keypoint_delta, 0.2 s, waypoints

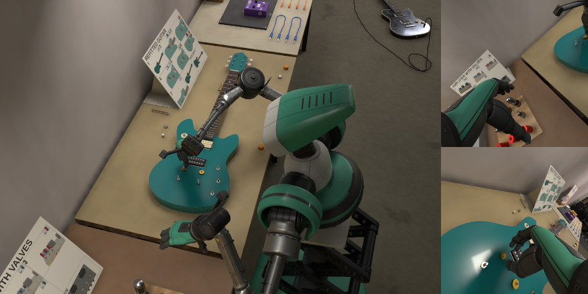R -178 1302 1126, -1 100 2, -34 -2 94, 28, tips 15 26 125, 24 68 125, 6 69 125, -10 40 66, -22 40 57. L -132 1142 667, 0 100 0, 93 0 -36, 96, tips 15 12 123, 21 -106 124, 4 -106 125, -13 -107 122, -28 -104 102. Base. Camera 1400, -2 74 68, 100 3 0

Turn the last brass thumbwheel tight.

R506500498513500513487500487t500499500i499500500m500498500r500500500l500500502 L500500500 B500500500
